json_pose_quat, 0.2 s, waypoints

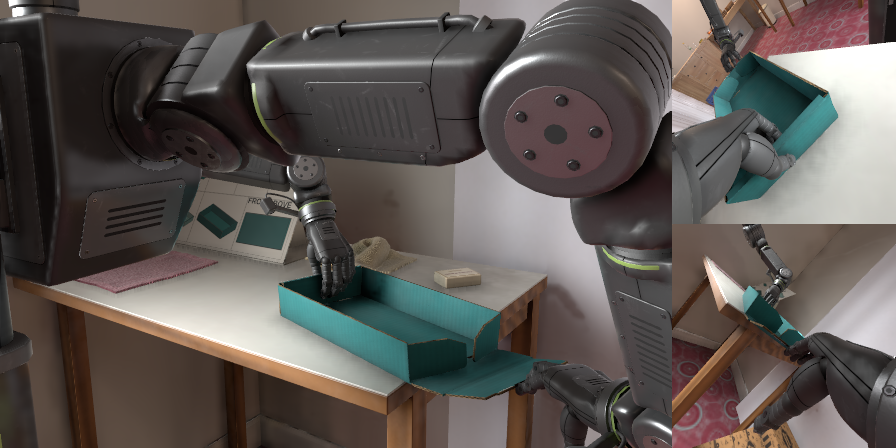R 287 -461 733, 37 39 -84, 58 61 54, 81, tips 13 -11 103, 17 88 105, 3 88 105, -10 90 102, -24 88 86. L 473 -47 767, 6 12 -99, 47 87 13, 3, tips 13 -33 103, 16 -49 104, 4 -49 104, -10 -47 100, -23 -50 91. Base. Camera -332 -597 1082, 82 53 -20, 54 -84 -1
{"right": {"position": [0.287, -0.461, 0.733], "rotation": [0.105, 0.354, 0.892, 0.262], "gripper": 0.081, "thumb": [0.013, -0.011, 0.103], "index": [0.017, 0.088, 0.105], "middle": [0.003, 0.088, 0.105], "ring": [-0.010, 0.090, 0.102], "little": [-0.024, 0.088, 0.086]}, "left": {"position": [0.473, -0.047, 0.767], "rotation": [0.016, 0.244, 0.967, 0.065], "gripper": 0.003, "thumb": [0.013, -0.033, 0.103], "index": [0.016, -0.049, 0.104], "middle": [0.004, -0.049, 0.104], "ring": [-0.010, -0.047, 0.100], "little": [-0.023, -0.050, 0.091]}, "base": [0.000, 0.000, 0.000]}

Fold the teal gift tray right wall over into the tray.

{"right": {"position": [0.292, -0.455, 0.750], "rotation": [0.099, 0.334, 0.899, 0.264], "index": [0.018, 0.089, 0.104], "middle": [0.003, 0.090, 0.105]}, "left": {"position": [0.474, -0.046, 0.763], "rotation": [0.016, 0.244, 0.967, 0.066], "gripper": 0.000, "thumb": [0.013, -0.060, 0.088], "index": [0.017, -0.029, 0.094], "middle": [0.004, -0.042, 0.101], "ring": [-0.009, -0.046, 0.099], "little": [-0.022, -0.050, 0.091]}}
